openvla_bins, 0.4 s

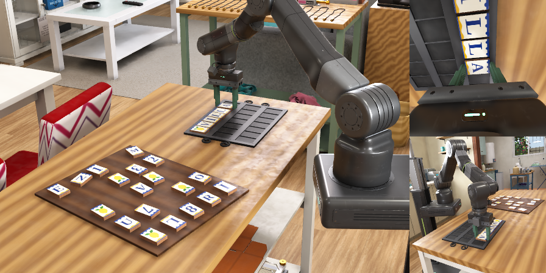R 75 -113 2110, 3 92 39, -89 -15 42, 55. Camera 834, -2 -90 -43

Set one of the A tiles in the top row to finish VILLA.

128 130 128 136 128 129 96
